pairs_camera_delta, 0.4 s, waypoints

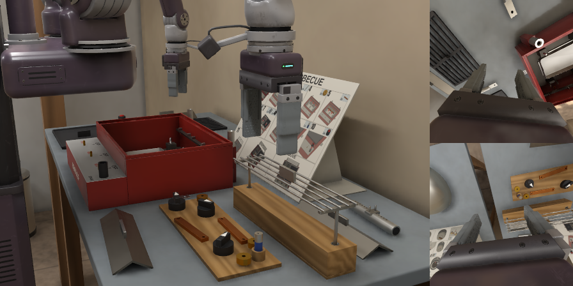R 77 -9 718, 1 96 27, -39 -25 89, 94. L -118 -167 1577, 1 96 27, -33 25 -91, 64. Base. Camera 439, -2 -96 -27

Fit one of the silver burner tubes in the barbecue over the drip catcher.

R: position x=-2 y=-2 z=+1 rotation rx=-0.1 ry=+0.0 rz=-0.1 | L: position x=-2 y=-1 z=+2 rotation rx=-0.2 ry=+0.0 rz=-0.2 | base forward=+10 left=-24 turn_left=+0.0
